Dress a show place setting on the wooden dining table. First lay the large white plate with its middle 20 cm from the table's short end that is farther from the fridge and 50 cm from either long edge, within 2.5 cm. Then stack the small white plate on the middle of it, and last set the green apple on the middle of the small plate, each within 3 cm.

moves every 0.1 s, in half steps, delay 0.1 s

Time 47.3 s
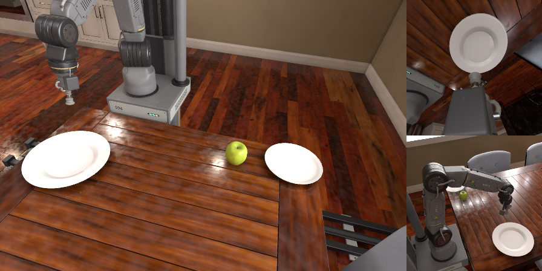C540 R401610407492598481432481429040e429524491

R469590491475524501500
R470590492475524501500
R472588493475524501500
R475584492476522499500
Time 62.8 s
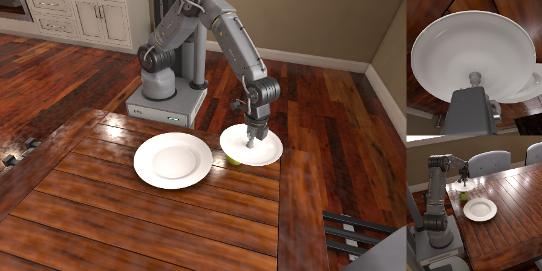C540 R534635401500600500435500424000e490541464

R399498501500504500500
R398498503500506500500
R398498508e461476516
R399498510502504501500e462478517
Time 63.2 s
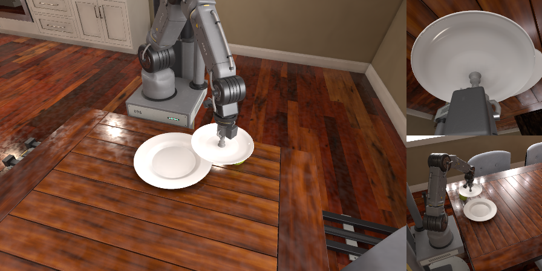C540 R511635401500600499432500426000e480534467

R401498511502504501500
R399500510500504500500
R401506511500504500500
R408518510
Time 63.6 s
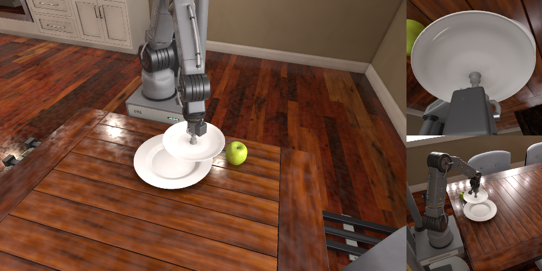C540 R489635404501600500430500428000e471530470

R437548506
R469574505501502503500
R490578502
R497566501
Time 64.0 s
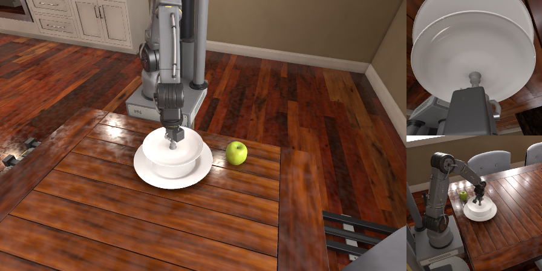C540 R477648405500600500429500429000e472534462

R500548500
R500532500
R500518500
R500510500
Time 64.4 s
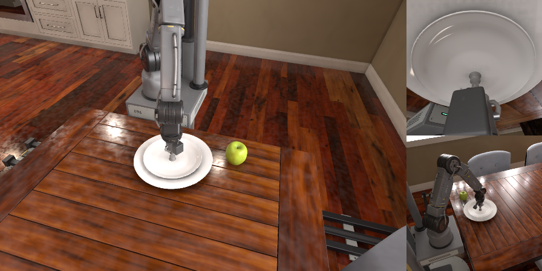C540 R477658405500600500429500429000e473538457

R500508500
hold
hold
R500508500500500500530
hold
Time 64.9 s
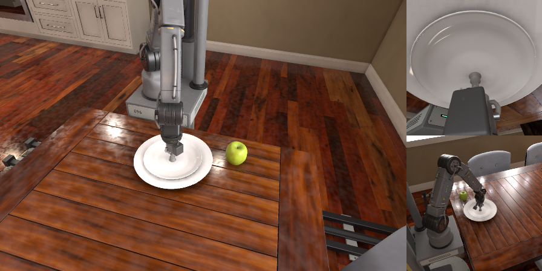C540 R477658405500600500429500429000e473538456

R500508500
hold
hold
hold
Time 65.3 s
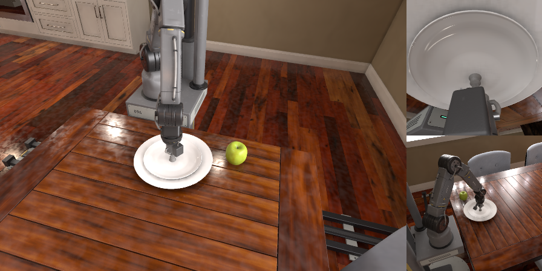C540 R477659405500600500429500429040e473539456

R500492500501500498500
R502478501501500494500
R509464500503502486500e480482517
R521454502505504476500
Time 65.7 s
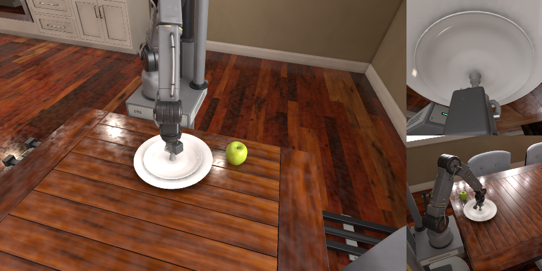C540 R478655405505600501429504430040e470536458

R534454503509506469500
R543460503511506465500
R550470503509506464500
R554476504509506464500
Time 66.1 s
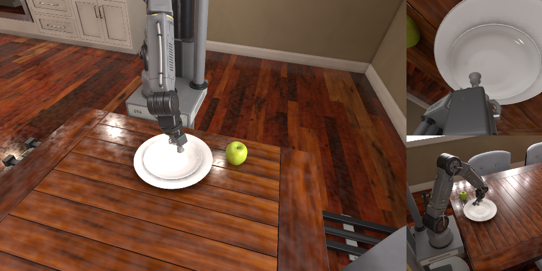C540 R487646406530595506430527434040e463533460

R556480503511506465500
R556484503511506465500
R558490504511506465500
R558492504511504465500
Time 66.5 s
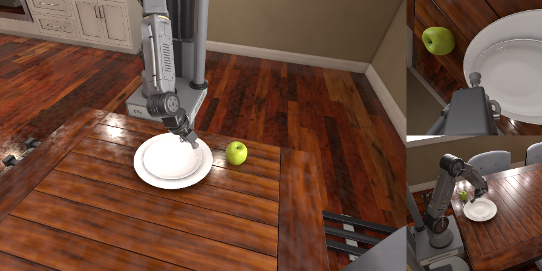C540 R500642407555583511437550440040e460535457

R558496504511504465500
R556498503512506466500
R552500503511504470500e500522469
R541500503508502475500
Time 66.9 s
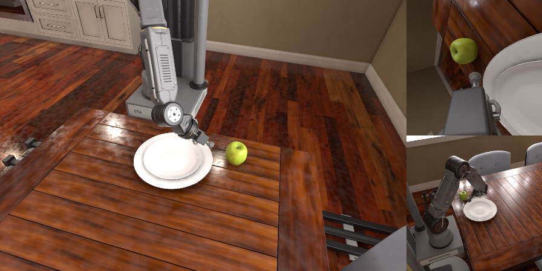C540 R512641408574566516450569447040e459539450

R530500503507502481500
R517502502504502488500
R511502501503500495500
R504500500
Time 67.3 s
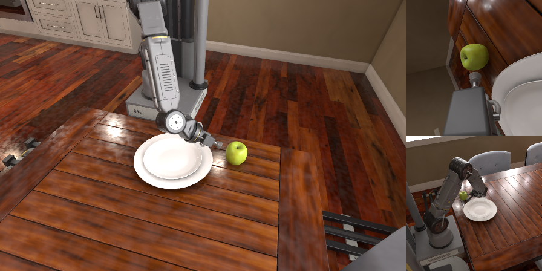C540 R517642408580558517457575450040e459542447

hold
hold
R508508502500500500460
R519516507
R530524508
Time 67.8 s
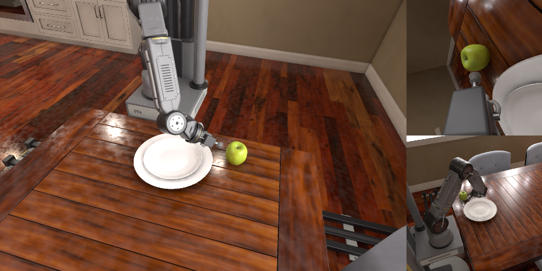C540 R519643408580558518457575450040e460543446

R533528510
R528524507
R521516504
R514510503
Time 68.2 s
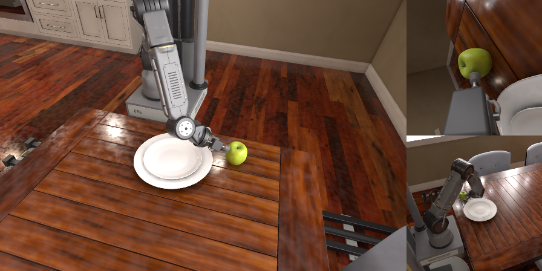C540 R525648410580558518457575450000e462546443

R512508504
hold
R502502501
R498492499
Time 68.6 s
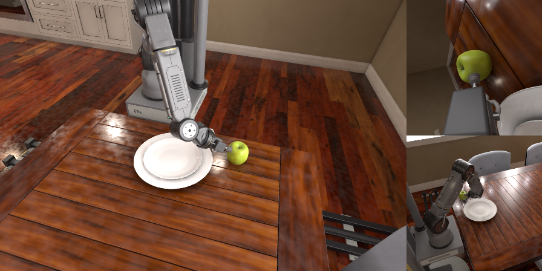C540 R527649411580557518457575450000e462547442

R494478499
R483458498
R475444497
R479452498
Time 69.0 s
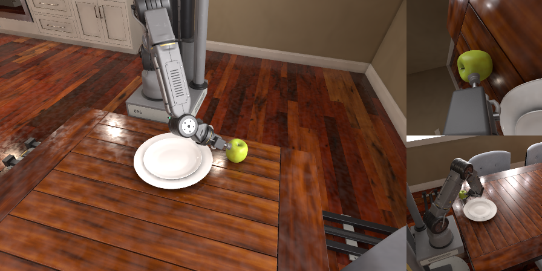C540 R524643410580558517456575450000e461542448

R485470499
R492488498
R498496499
hold
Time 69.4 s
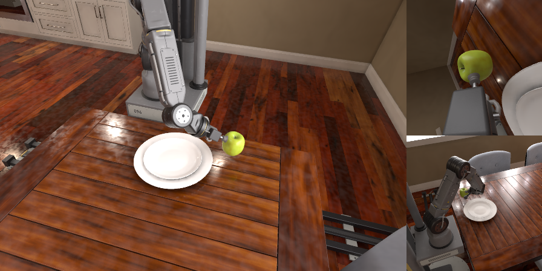C540 R522637410580558518457575450000e460539450

hold
R487498498
R470498497
R445498493
R424496491
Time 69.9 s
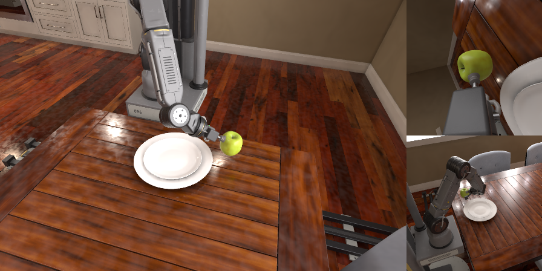C540 R517637409580558518457575450000e457539451

R410494489
R403496488
R401498489e473502500
R401500489
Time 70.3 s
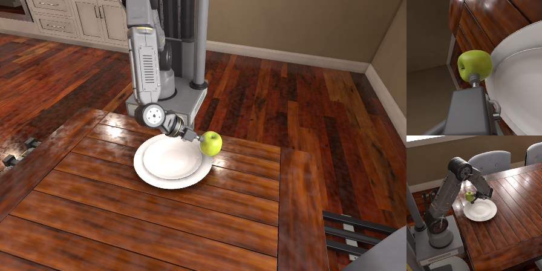C540 R496636407580558517457575450000e450538452

R403504488
R408508488
R427522490500502500500
R449536495
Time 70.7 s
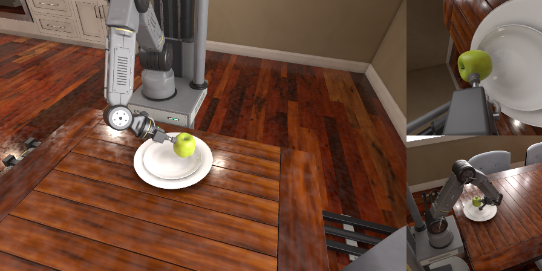C540 R478637405580558518457575450000e445540450

R472538497500500500500
R490530497
R498522499
R500514500
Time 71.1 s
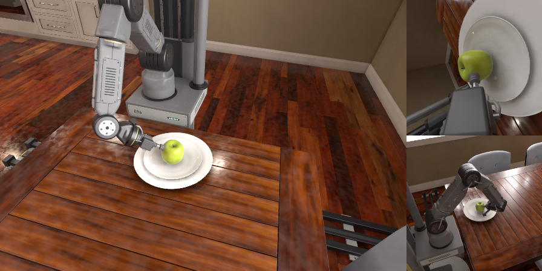C540 R470645404580557517457575450000e441545444

R500508500
hold
hold
R504504502500500500530
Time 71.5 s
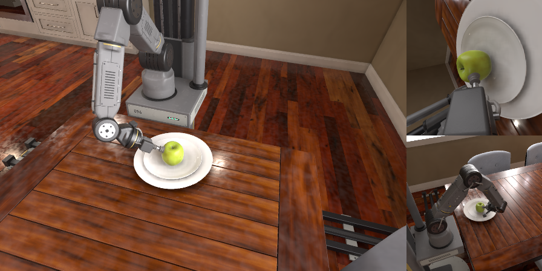C540 R470646404580557517457575450000e440546444

hold
hold
hold
R502502501
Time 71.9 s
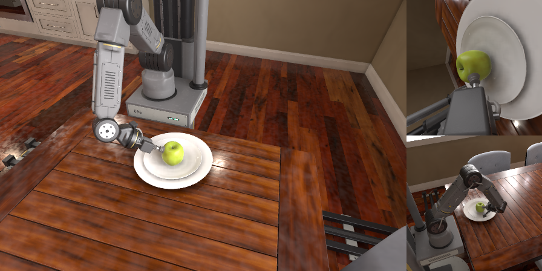C540 R470646404580557517457575451040e440546444

hold
R496496500
R487488498
R476470495499500506500
R464448491496500512500
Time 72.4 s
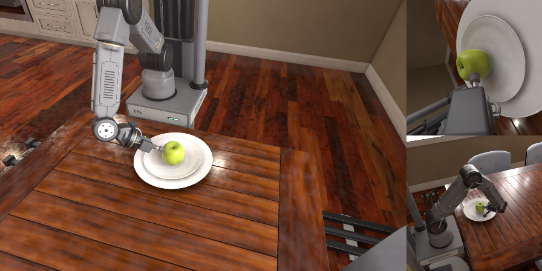C540 R468644403580558517456575450040e440544446

R462432492496500516500
R464420491497500519500
R468420493496500518500
R471430495496500516500
